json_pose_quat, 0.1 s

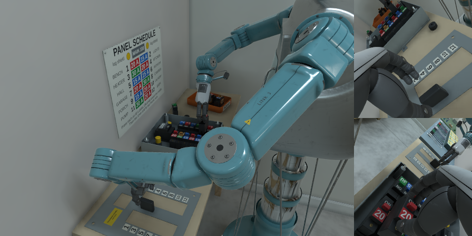R 351 -37 120, -3 0 -100, -2 100 0, 37, tips 15 20 124, 23 72 125, 6 72 125. L 429 367 63, 0 0 -100, 4 100 0, 52, tips 15 -13 124, 24 -80 126, 6 -80 126. Base. Camera 137 806 631, 32 -80 -51, -94 -35 -3
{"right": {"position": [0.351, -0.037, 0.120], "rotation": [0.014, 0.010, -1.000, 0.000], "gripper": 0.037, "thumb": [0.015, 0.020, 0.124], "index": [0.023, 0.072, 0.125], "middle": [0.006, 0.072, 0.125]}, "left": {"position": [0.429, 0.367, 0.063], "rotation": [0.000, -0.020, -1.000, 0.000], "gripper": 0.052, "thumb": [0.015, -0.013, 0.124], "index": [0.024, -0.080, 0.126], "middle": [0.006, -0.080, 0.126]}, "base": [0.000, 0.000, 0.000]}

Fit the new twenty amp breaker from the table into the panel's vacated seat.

{"right": {"position": [0.351, -0.037, 0.116], "gripper": 0.022, "thumb": [0.018, 0.056, 0.112], "index": [0.022, 0.053, 0.120], "middle": [0.006, 0.054, 0.118]}}
